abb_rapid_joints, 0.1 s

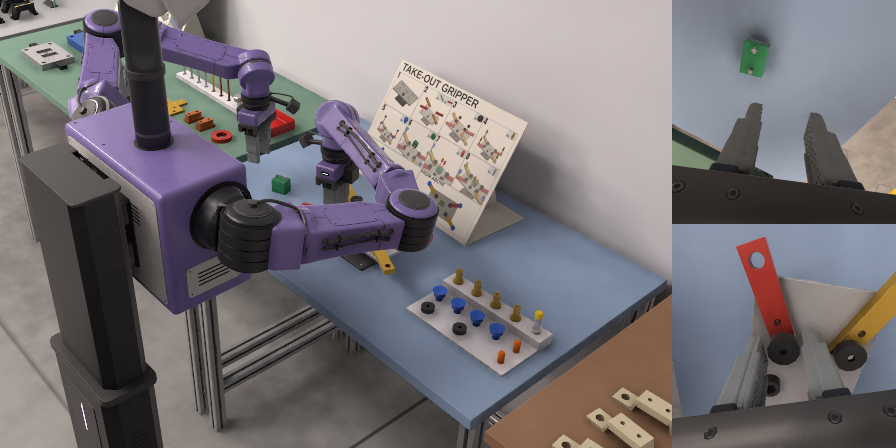R joints 81 25 99 101 -57 -119 -172, 453 -24 948, 0 0 -100, 95 32 0, 34. L joints 126 59 53 118 75 92 -41, 444 242 971, 1 0 -100, -91 -42 0, 40. Torso joints 745. Base. Camera -562 -1171 1938, 55 62 -56, 75 -66 1
T_ROB_R: MoveAbsJ [81.0,24.5,98.9,101.5,-56.7,-119.0,-172.3], vmax, fine, tool0;
T_ROB_R: g_MoveTo 33.8;
T_ROB_L: MoveAbsJ [125.6,59.2,53.4,118.2,75.4,92.4,-41.0], vmax, fine, tool0;
T_ROB_L: g_MoveTo 40.3;
Set_torso [745.2];
Set_base [0.0,0.0,0.0];

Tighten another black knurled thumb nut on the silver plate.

T_ROB_R: MoveAbsJ [81.5,24.6,98.3,101.5,-56.7,-118.3,-169.6], vmax, fine, tool0;
Set_base [0.2,0.0,0.0];
